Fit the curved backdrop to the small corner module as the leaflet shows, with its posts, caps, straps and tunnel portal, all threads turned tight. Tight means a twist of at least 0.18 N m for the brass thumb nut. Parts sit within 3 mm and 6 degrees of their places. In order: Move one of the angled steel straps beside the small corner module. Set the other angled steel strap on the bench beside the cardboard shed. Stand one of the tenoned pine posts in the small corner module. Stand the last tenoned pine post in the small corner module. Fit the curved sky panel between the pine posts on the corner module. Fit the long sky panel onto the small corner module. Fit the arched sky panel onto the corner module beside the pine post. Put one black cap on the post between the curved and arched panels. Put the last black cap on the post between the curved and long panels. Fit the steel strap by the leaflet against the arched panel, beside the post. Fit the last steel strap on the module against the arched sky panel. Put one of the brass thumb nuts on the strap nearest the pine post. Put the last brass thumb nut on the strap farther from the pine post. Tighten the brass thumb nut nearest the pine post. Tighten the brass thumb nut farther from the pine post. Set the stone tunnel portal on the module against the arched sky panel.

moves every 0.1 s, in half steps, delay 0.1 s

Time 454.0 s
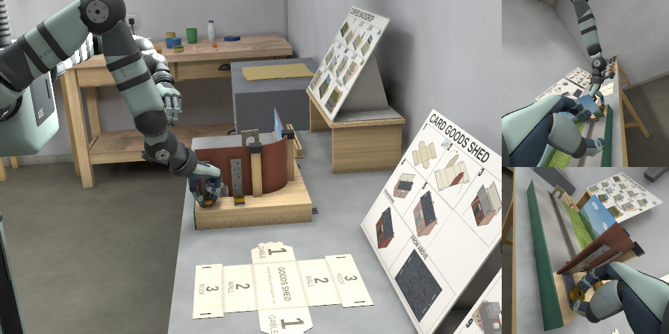C520 R468628550506599509580490560018t510523604i519553605m508553605r491536547e428518521 L439598606495589455442534574039t513487605i520435606m505435606r492466556e376553692

R494500500501516502500t513529488i498484494m496483491r500501500
R493500503501528502500
R492500506503520501500m498486493
R492500506i497482493m502492496
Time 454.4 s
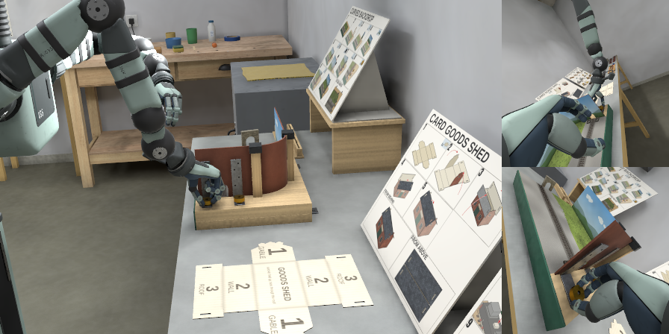C520 R468628550506599509587490549014t511524604i520554605m502547603r491536547e427517524 L439598605495589456442534574039t513487605i520435606m505435606r492466556e376553692

hold
hold
Rt509521492i498485494m500494497
Rt503507498i500495498m500498499
R491498510501500502500t499499500i501500500m499500500
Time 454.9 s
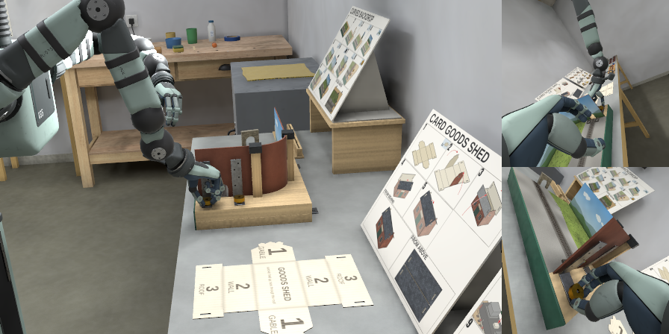C520 R468628549506599509587490548014t512525604i520555605m504547604r491536547e427517524 L439597605495590456442534574039t513487605i520435606m505435606r492466556e376553692

R491500510i501500500m500501500
Rt501499500i500501500m500501500
Rt501499500m500501500
Rt502498500i500503500m500503500
